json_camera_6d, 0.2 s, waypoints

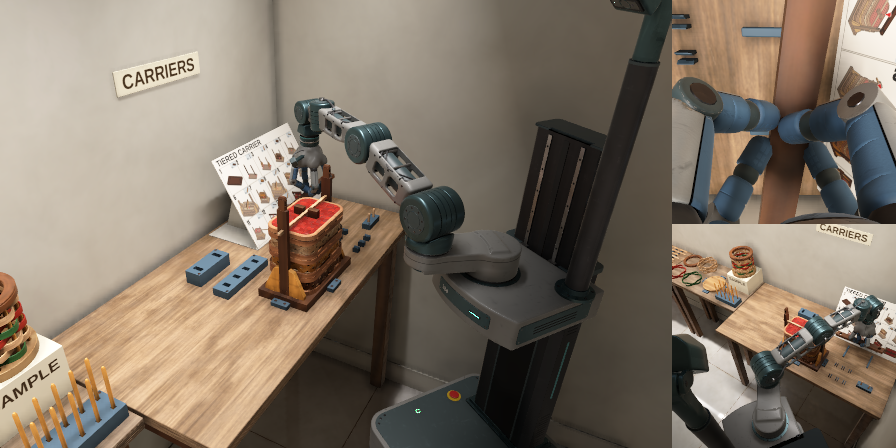R -85 -106 1648, -2 87 49, -32 -47 82, 34, tips 0 -18 151, 8 0 145, 0 36 157, -26 0 155. Base. Camera 1646, 2 -87 -49
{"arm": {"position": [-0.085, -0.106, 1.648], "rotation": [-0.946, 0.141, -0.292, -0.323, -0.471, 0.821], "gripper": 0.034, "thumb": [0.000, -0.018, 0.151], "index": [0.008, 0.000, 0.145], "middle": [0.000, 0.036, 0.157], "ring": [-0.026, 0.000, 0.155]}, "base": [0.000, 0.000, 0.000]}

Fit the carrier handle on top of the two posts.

{"arm": {"position": [-0.091, -0.125, 1.595], "rotation": [-0.949, 0.138, -0.284, -0.315, -0.465, 0.827], "gripper": 0.020, "thumb": [0.000, -0.018, 0.151], "index": [0.009, 0.000, 0.147], "middle": [0.000, 0.004, 0.143], "ring": [-0.004, 0.002, 0.143]}, "base": [0.000, 0.000, 0.000]}
